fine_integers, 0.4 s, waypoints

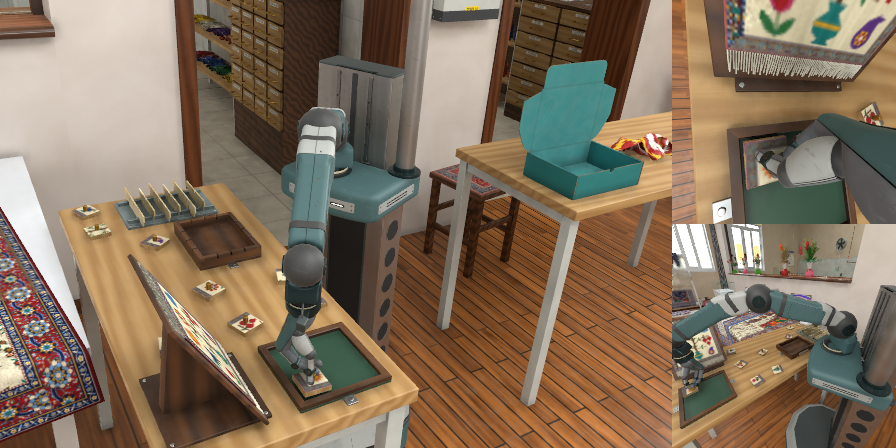R 595 370 39, -25 53 -81, 16 -81 -57, 0, tips 44 48 118, 20 44 119, 5 41 112. Base. Camera 1399 936 864, -74 -49 -46, -58 82 5
59472,36979,3918,-25232,-2982,2571,0,4386,4815,11830,2014,4388,11864,483,4118,11198,0,0,0

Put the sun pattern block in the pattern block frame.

59838,37157,3081,-25235,-2992,2586,0,4055,4863,11893,2015,4374,11794,483,4114,11199,5,0,-5
